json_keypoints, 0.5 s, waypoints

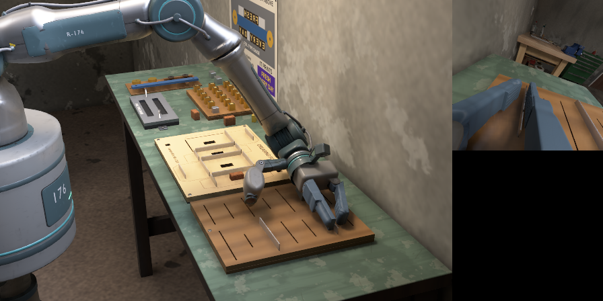R 742 -70 18, 39 -88 -29, -91 -42 7, 13. Base. Camera 681 -1115 651, -12 90 -42, 99 12 -3
{"arm": {"points": [695.6, 34.8, 52.9, 756.8, -63.4, 17.3, 726.9, -77.3, 19.4]}, "base": [0.0, 0.0, 0.000]}

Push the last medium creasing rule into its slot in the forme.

{"arm": {"points": [697.5, 35.7, 52.5, 752.9, -65.2, 17.3, 734.8, -73.6, 18.6]}, "base": [-0.1, 0.2, 0.000]}
